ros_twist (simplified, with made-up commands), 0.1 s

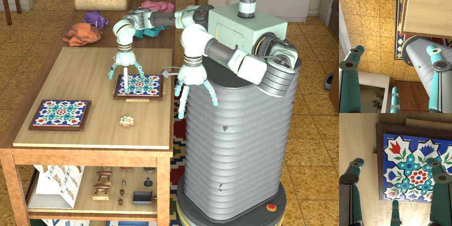R 380 -346 53, 0 0 -100, -50 87 0, 142, tips 0 -82 147, 71 41 146, -71 41 146. L 425 190 224, 0 0 -100, 0 -100 0, 142, tips 0 82 147, 71 -41 147, -71 -41 147. Base. Camera 1222 1220 1018, -48 -69 -54, -83 56 1

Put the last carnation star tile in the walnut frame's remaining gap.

right_twist: {linear: {x: -0.017, y: -0.013, z: 0.110}, angular: {x: 0.00, y: 0.00, z: 0.00}}
right_gripper: {position: 0.142}
right_thumb: {thumb_x: 0.000, thumb_y: 0.000, thumb_z: 0.000}
right_index: {index_x: 0.000, index_y: 0.000, index_z: 0.000}
right_middle: {middle_x: 0.000, middle_y: 0.000, middle_z: 0.000}
left_twist: {linear: {x: 0.000, y: 0.000, z: 0.000}, angular: {x: 0.00, y: 0.00, z: 0.00}}
left_gripper: {position: 0.142}
left_thumb: {thumb_x: 0.000, thumb_y: 0.000, thumb_z: 0.000}
left_index: {index_x: 0.000, index_y: 0.000, index_z: 0.000}
left_middle: {middle_x: 0.000, middle_y: 0.000, middle_z: 0.000}
cmd_vel: {linear: {x: 0.000, y: 0.000}, angular: {z: 0.00}}
